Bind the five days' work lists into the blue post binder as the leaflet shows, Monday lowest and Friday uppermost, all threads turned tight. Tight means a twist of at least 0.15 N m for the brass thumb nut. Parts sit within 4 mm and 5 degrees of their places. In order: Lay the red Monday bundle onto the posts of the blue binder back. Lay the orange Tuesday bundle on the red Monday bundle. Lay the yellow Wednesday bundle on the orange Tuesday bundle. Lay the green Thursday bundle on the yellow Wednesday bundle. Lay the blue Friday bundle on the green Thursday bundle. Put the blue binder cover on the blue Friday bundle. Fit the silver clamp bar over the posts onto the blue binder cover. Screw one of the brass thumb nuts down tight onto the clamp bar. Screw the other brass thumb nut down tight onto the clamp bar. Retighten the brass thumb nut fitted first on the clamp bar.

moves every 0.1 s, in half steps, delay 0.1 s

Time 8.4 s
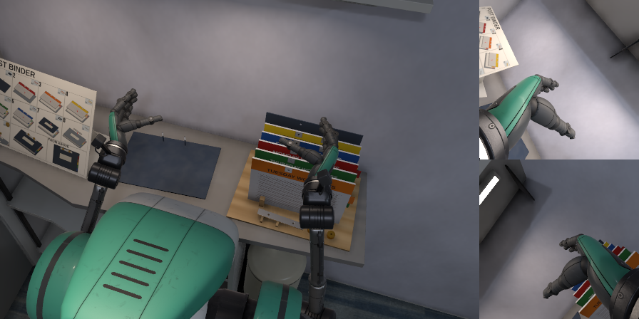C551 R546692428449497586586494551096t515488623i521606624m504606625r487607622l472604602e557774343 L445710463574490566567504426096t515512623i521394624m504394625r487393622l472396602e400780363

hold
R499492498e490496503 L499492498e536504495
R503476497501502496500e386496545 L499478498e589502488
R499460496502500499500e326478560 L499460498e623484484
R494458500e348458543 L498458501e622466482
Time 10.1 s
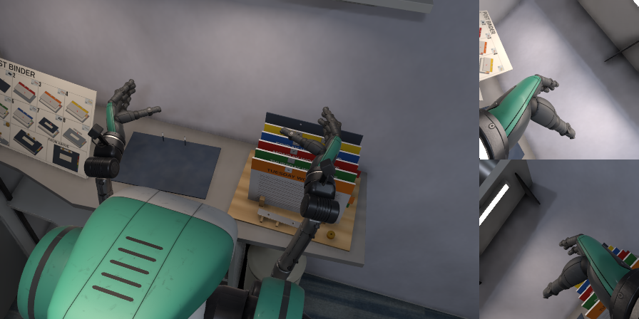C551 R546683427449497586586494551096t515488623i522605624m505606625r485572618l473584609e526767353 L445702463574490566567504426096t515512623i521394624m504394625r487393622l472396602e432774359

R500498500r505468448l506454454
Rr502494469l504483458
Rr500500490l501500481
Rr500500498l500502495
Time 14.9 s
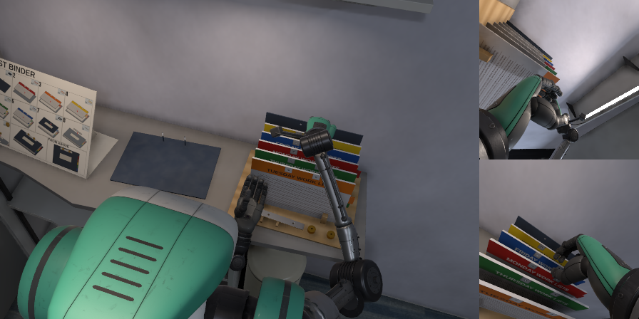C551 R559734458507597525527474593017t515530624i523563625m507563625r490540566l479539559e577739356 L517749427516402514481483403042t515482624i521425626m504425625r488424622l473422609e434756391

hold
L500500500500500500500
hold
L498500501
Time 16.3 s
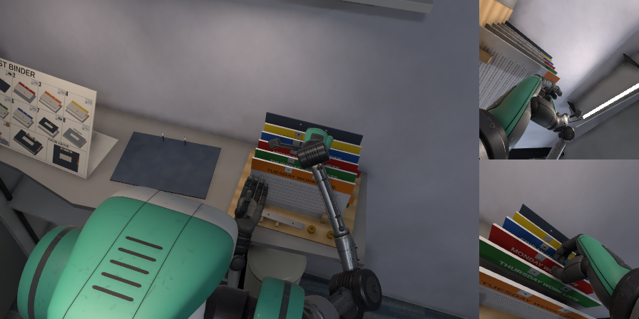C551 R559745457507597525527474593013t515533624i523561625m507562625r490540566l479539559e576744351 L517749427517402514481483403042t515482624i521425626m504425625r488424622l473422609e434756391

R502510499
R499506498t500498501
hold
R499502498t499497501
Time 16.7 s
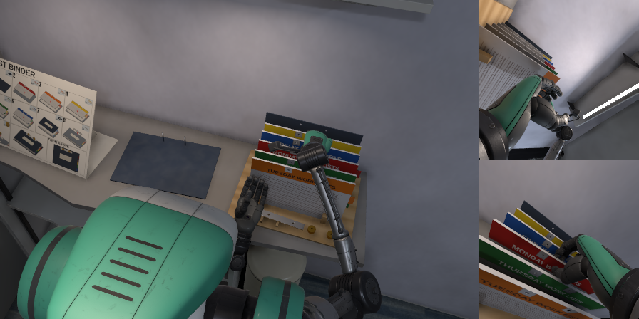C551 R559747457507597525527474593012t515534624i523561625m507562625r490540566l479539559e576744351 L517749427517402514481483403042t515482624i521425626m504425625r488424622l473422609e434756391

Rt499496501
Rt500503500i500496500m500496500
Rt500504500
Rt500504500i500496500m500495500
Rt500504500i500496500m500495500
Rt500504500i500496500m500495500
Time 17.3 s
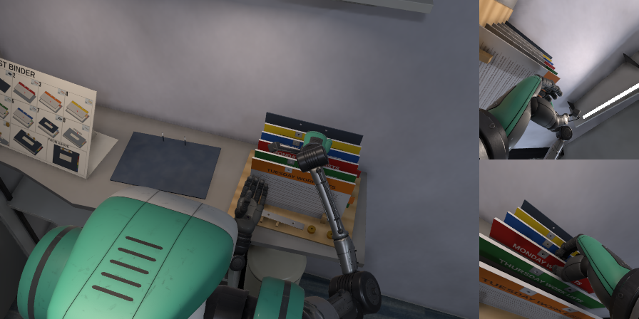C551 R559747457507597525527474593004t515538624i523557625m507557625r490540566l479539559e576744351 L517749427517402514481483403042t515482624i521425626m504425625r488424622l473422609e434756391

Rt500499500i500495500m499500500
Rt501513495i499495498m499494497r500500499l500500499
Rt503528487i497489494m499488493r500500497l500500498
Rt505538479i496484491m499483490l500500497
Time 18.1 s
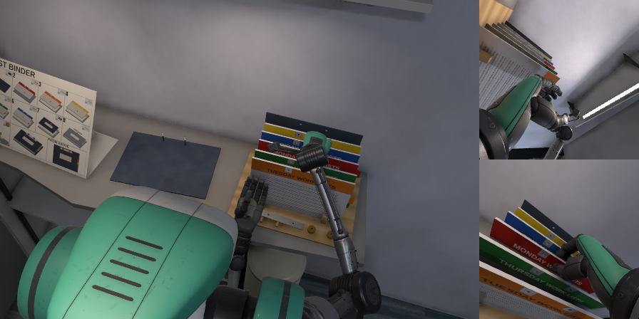C551 R559748457507597525527474593000t515541623i522555625m508555625r491540561l479540555e576744351 L517749427517402514481483403042t515482624i521425626m504425625r488424622l473422609e434756391

hold
Rr500501497l500500498
R500494500
R500486500496500501500l500501498
R498474501492500502500m497482489r499501499e502480518
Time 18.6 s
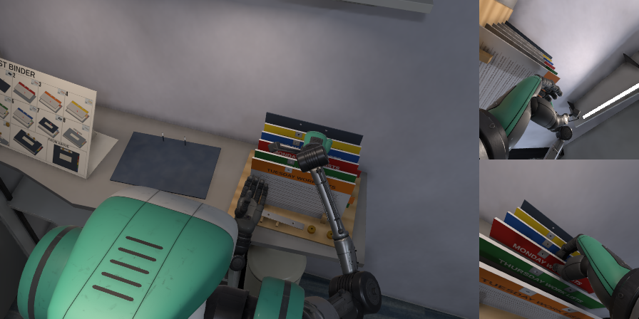C551 R559747457507597525527474593000t515541623i522555625m508555625r491541557l479540552e576744351 L517749427517402514481483403042t515482624i521425626m504425625r488424622l473422609e434756391

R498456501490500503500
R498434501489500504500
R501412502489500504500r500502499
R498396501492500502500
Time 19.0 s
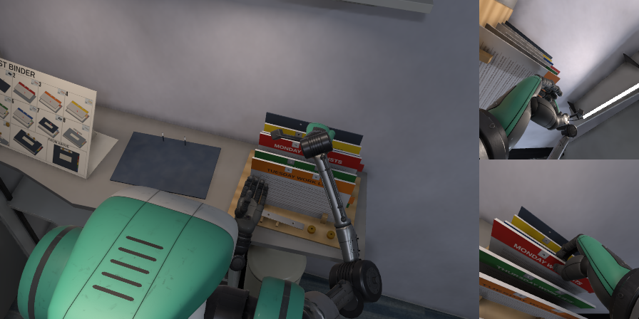C551 R559735457505599517528483594000t514541623i521555625m505554625r490542557l478541552e576737358 L517749427517402514482483403042t515482624i521425626m504425625r488424622l473422609e434756391

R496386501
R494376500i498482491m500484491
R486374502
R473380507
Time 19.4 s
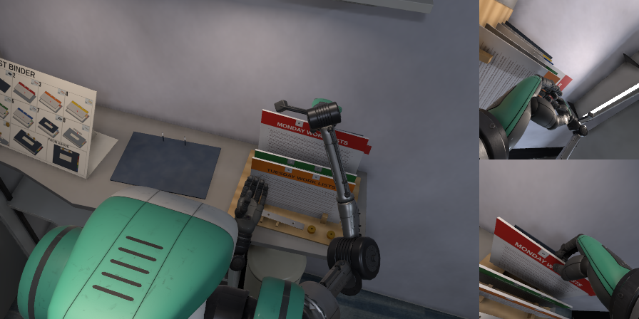C551 R558715458504599515528484595000t515540624i525554625m505554625r490543556l478541551e574728365 L517749427517402514481483403042t515482624i521425626m504425625r488424622l473422609e434756391

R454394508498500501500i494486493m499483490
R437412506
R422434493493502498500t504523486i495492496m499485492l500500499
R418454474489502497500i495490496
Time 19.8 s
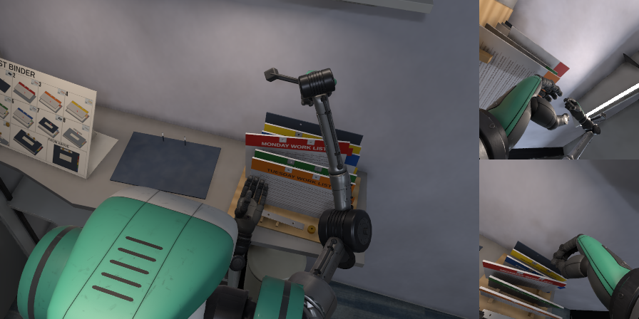C551 R547694458504599513528486595000t516552619i524548622m506551623r490543556l478541551e565711377 L517749427517402514481483403042t515482624i521425626m504425625r488424622l473422609e434756391

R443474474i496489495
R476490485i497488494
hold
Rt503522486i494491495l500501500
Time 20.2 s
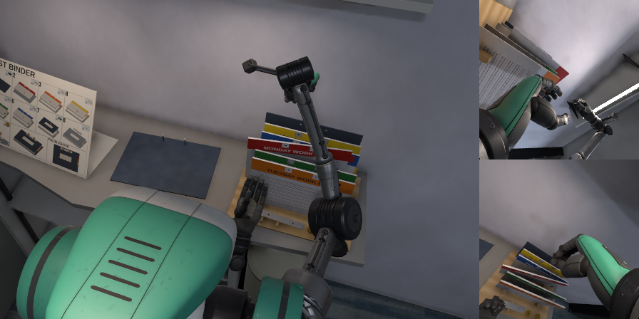C551 R539691454505599509529490595000t517553619i526546622m506550623r490543556l478541551e561708379 L517749427517402514481483403042t515482624i521425626m504425625r488424622l473422609e434756391

Rt501515491i496495498m499490494r499501498l500501499
Rt500507495i498497499m499494497l500501498
Rt500501499i501499501m499497500
R504508499502498499500t499497499i501502501m499499500r500499500l500499500
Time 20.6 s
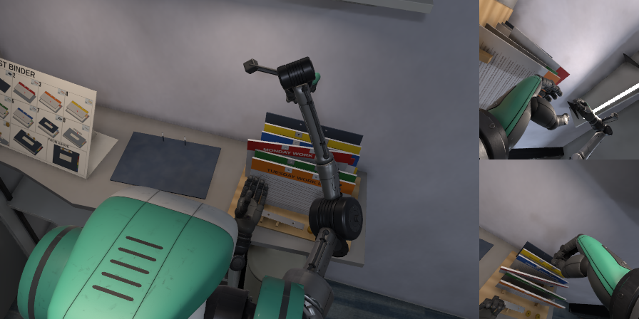C551 R539691455505599509529490595000t515553619i524548623m505550623r489544554l478543549e561708379 L517749427517402514481483403042t515482624i521425626m504425625r488424622l473422609e434756391

R510520497502496499500t498489502i502507502m500505501r501496503l501499503
R522542495504492501500t498481503i502512503m501511502r501497511l502497508
R532562494506488500500t497480504i503514504m500512503l501498507
R538580494508486499500i501509502
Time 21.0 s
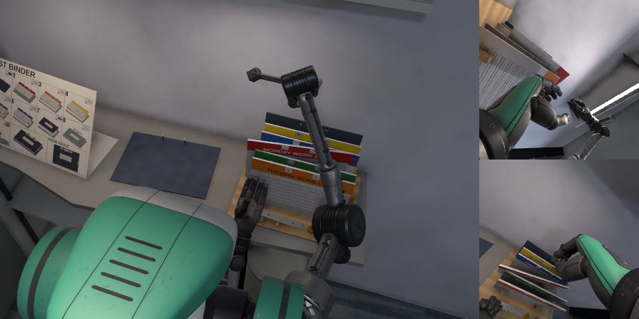C551 R543698454505599512524487596007t513537622i526559627m505559626r491540563l479540556e566715375 L517749427517402514481483403042t515482624i521425626m504425625r488424622l473422609e434756391

R540586493508486499500t499494502i499503500m501503501r500500502l500500502
R537586492508486499500t501498501m501501500r500500501l500500502
R531580492506488500500t501500501i499500499
R520568496504492501500t501501500i499500499l500500502
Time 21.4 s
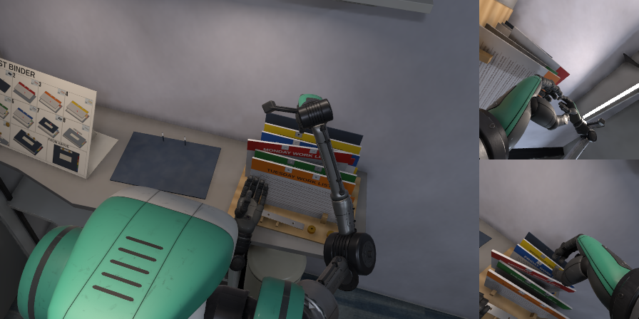C551 R550715453504598518515481597016t513531623i525562627m505562626r490540565l478540558e573730365 L517749427517402514481483403042t515482624i521425626m504425625r488424622l473422609e434756391

R510558499t501501500m501500499
R502546499m501499499
R500536500t501501501
R498522501
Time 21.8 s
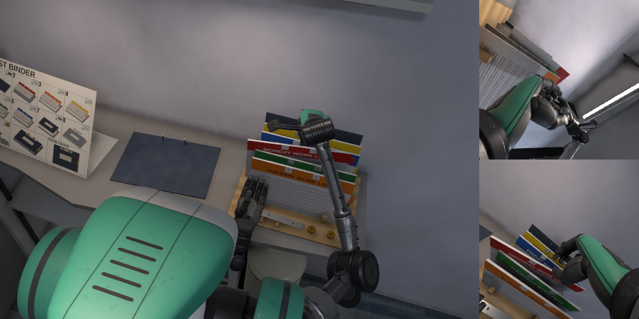C551 R552725453503598519513480597015t514532624i525562626m506562625r490540566l478539560e575736360 L517749427517402514481483403042t515482624i521425626m504425625r488424622l473422609e434756391

Rt501501501i499499499
R499502498
Rt501500500
R500500500
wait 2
R500512500504498499500
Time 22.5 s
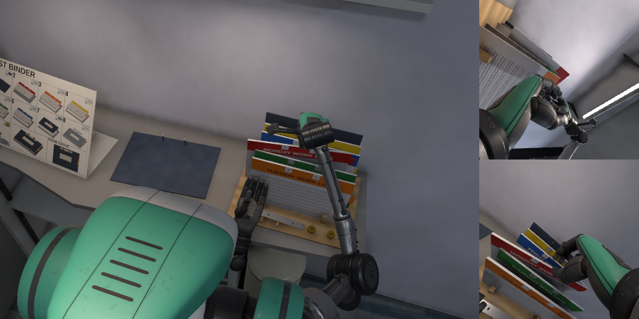C551 R551726453503598519513480597014t515532624i524561625m506562625r490540566l478539560e575737360 L517749427517402514481483403042t515482624i521425626m504425625r488424622l473422609e434756391

R500524500506498498500
R501534502506500500500
R501536502504500501500
R499534503
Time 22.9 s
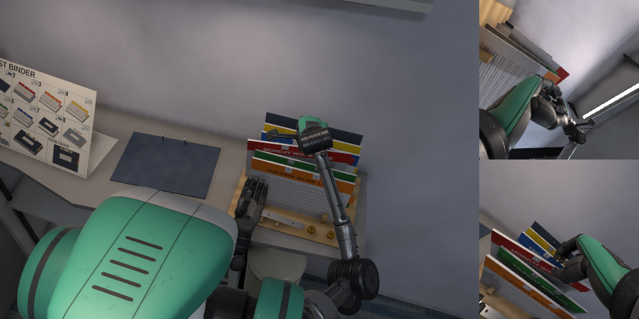C551 R552731453504597523513477596014t515532624i524561625m506562625r490540566l478539560e575741356 L517749427517402514481483403042t515482624i521425626m504425625r488424622l473422609e434756391

R499526503
R499520504
R501514502
R500508500
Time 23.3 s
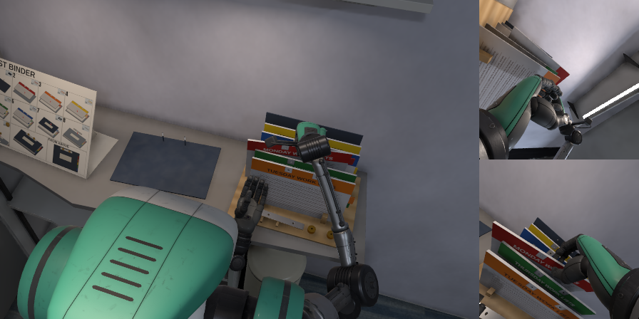C551 R552737454503597523512477596014t515532624i524561625m506562625r490540566l478539560e575742354 L517749427517402514481483403042t515482624i521425626m504425625r488424622l473422609e434756391

hold
R500500500
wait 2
Rt500505500i500496500m500495500
hold
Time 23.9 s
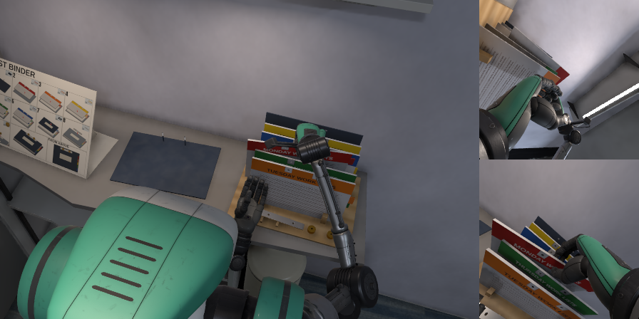C551 R552737454503597523513477596012t515533624i524560625m506560625r490540566l478539560e575743354 L517749427517402514481483403042t515482624i521425626m504425625r488424622l473422609e434756391

Rt500505500i500496500m500495500
Rt500505500i500496500m500495500
Rt500504500i500496500m500495500
Rt500499500i500495500m500500499
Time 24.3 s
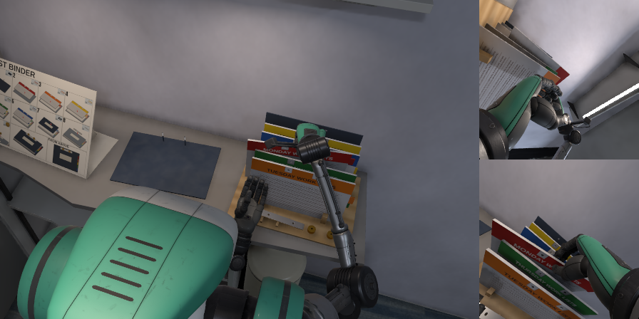C551 R552737454503597523513477596002t515538625i524556626m506555626r490540566l478539560e575743354 L517749427517402514481483403042t515482624i521425626m504425625r488424622l473422609e434756391

Rt501508497i499497499m500496498
Rt503524490i498491496m499489494r500500498l501500498
Rt505536481i496485492m498484491r500500497
Rt505537479i496483491m498483490l501500497
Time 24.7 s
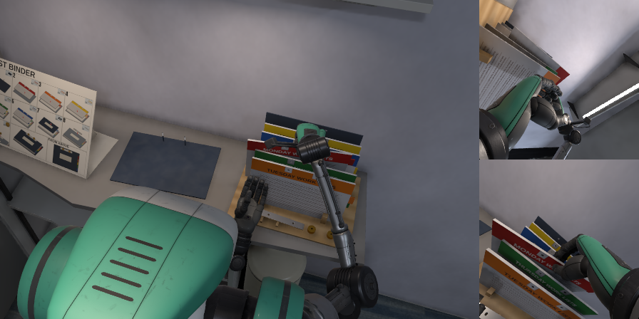C551 R552737454503597523513477596000t515540624i524554625m507554625r490540565l479540559e575743354 L517749427517402514481483403042t515482624i521425626m504425625r488424622l473422609e434756391

Rm497482490r500500497
Ri497482492r500500497l500500498
Rt505535480l500500498
Rr499500497l500500498
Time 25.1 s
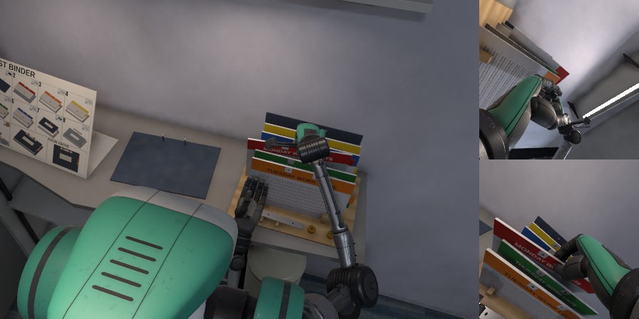C551 R552737454503597523513477596000t516540624i529553625m506554625r491540561l479540555e575743354 L517749427517402514481483403042t515482624i521425626m504425625r488424622l473422609e434756391

Rt504536480i491484492l500501498
Rr500501497l500501498
hold
Rt506536480i496482491r500501498l500501498
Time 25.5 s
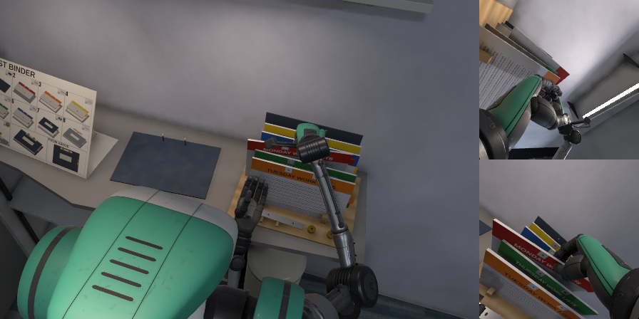C551 R551737454503597523512477596000t514540624i523554625m506554625r490541558l478541553e575743354 L517749427517402514481483403042t515482624i521425626m504425625r488424622l473422609e434756391

R499496498
hold
Rr500502499
hold
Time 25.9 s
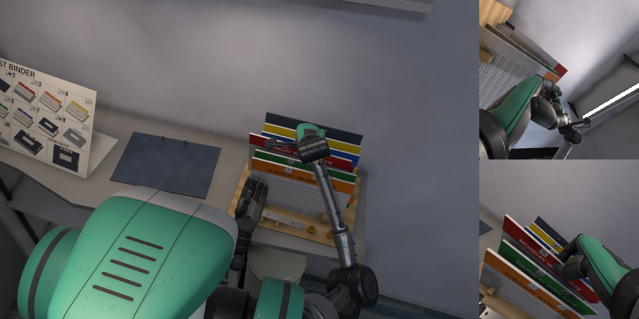C551 R551737454503597523512477596000t516540624i517554625m505552625r490541556l478541551e575743354 L517749427517402514481483403042t515482624i521425626m504425625r488424622l473422609e434756391

Rt504536480i503481491m499485491
hold
R501492502 L499502498
R501484504498500501500t501536480 L499504498
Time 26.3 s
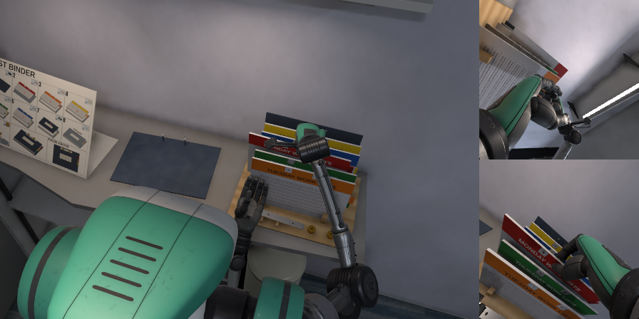C551 R552737454503597523513477596000t517540624i520554625m508553625r490543556l478541551e575743354 L517749427517402514482483403042t515482624i521425626m504425625r488424622l473422609e434756391

R500468506494500500500 L499506498
R501456510492500501500 L499504498
R500438513492500501500
R502428512490502503500
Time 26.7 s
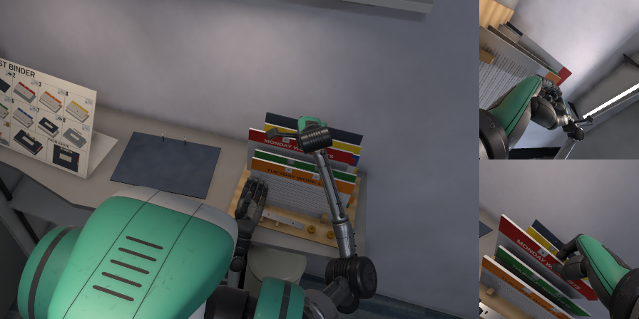C551 R552731456503598519513481597000t517540624i520554625m508553625r490543556l478541551e574739358 L517750427517402514481483403042t515482624i521425626m504425625r488424622l473422609e434756390

R501414510492502502500 L500500500
R501406508494500500500t500536480i499482491m497483490
R499396504496500499500
R499392503i498483492
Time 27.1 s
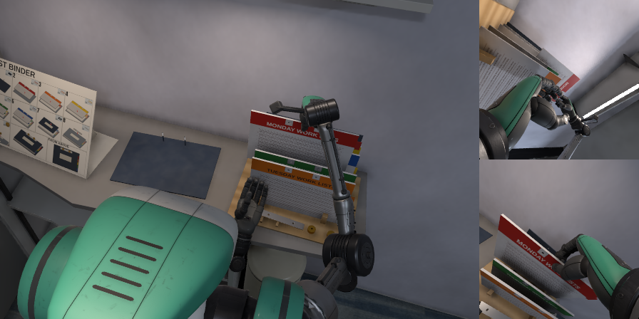C551 R552714458502599513513486598000t517540624i524554625m506553625r490543556l478541551e571728367 L517750427517402514481483403042t515482624i521425626m504425625r488424622l473422609e435757390

R497392499498500501500i495486494m499483490
R492398496497502499500i495488495m500482489
R476416485495504497500i496486493
R458438474492508496500i497484492
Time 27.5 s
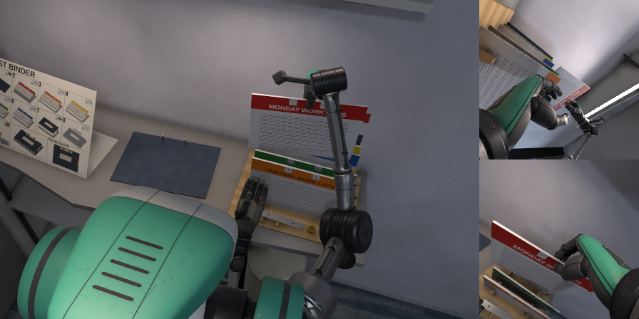C551 R550692457503599511514489598000t514540624i524554625m505554625r490543556l478541551e566710376 L517750427517402514481483403042t515482624i521425626m504425625r488424622l473422609e435757390

R435466456491512497500e480466515
R417484445488514495500e493468504
R408496435487514494500e512448492
R408500435487516494500e523418480
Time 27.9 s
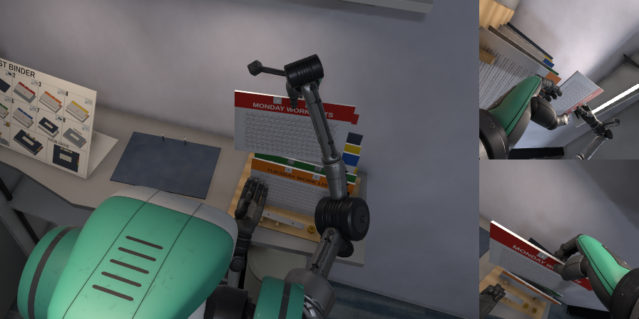C551 R535688447507600503522496597000t514540624i524554625m505554626r490543556l478541551e565702377 L517750427517402514481483403042t515482624i521425626m504425625r488424622l473422609e435757390

R417502438487516494500e520408477
R430502447488512495500e508418479
R450504463491508499500e496442489
R470500478494506500500e496466493
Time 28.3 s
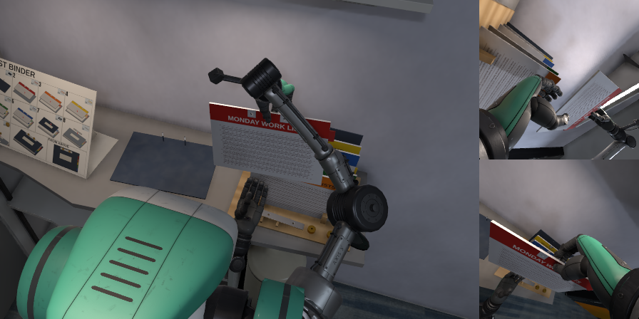C551 R521689436511599496531501595000t514540624i524554625m505554626r490543556l478541551e567687373 L517750427517402514481483403042t515482624i521425626m504425625r488424622l473422609e435756390

R487500492e497484497
Re497490499 L500498500
hold
hold
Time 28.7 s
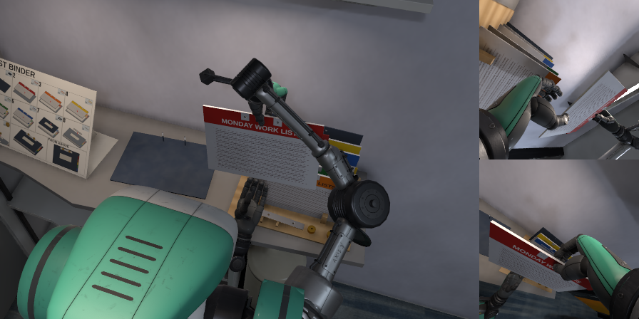C551 R520689435511599494532502595000t514540624i524554625m505554626r490543556l478541551e566685373 L517750427517402514481483403042t515482624i521425626m504425625r488424622l473422609e435756390

hold
Rt504535481
L498496501t500498500i500504500m500502500r500503500l500503500
L497476503t500496500i500506500m500505500r500505500l500505500
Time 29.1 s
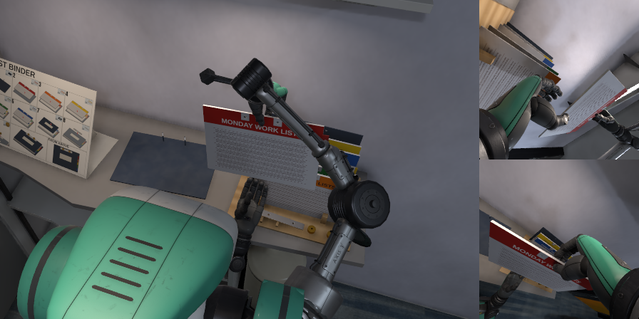C551 R520689435511599494532503595000t514540624i524553625m505554626r490543556l478541551e566685372 L517750427517402514481483403041t515481624i521426626m504425625r488425622l473422609e434756390

L494454508503498501500t500496500r500505500l500505500
L493440511503496501500t500496500i500506500m500505500r500505500l500505500
L493438511t500497500i500506500m500504500r500505500l500505500
L494448508t500497500i500506499m500505500r500505500l500505500
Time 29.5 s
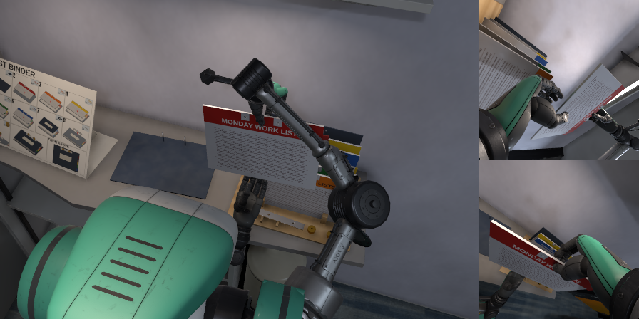C551 R520689435511599494532503595000t514540624i524553625m505554626r490543556l478541551e566685372 L516740429517402513483484403029t515477624i521434626m504431625r488432622l473429609e430753394

R499498498 L496462506t500497500i500506499m500505500r500505500l500505500
L499480503t500496500i500505500m500505500r500505500l500505500
L500492500t500496500m500505500r500505500l500505500
Lt500496500i500504500m500505500r500505500l500505500
